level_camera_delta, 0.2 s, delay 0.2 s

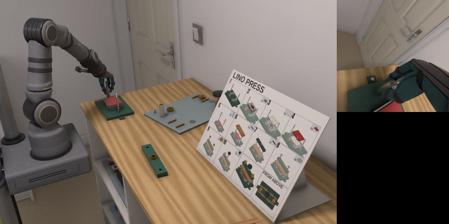R -318 643 1604, -4 100 4, 52 -2 86, 11, tips 13 26 104, 20 49 106, 5 49 105. Base. Camera 1652, -3 43 90, 100 7 0

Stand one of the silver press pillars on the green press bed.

R500504500500500500489t501508498i499496499m500497499 B500500500
